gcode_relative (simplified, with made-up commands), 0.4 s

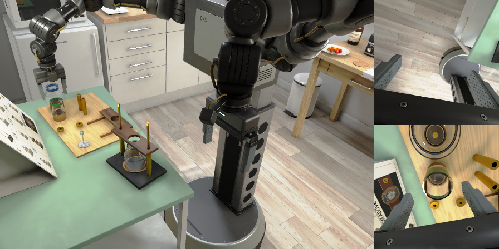R 588 -471 135, 0 0 -100, -100 0 0, 80. L 472 431 380, 0 0 -100, 0 -100 0, 110. Base. Camera 881 794 820, -52 -64 -57, -79 61 5

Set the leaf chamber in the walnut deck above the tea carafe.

T1 G91 G1 X-1.0 Y0.5 Z-17.4
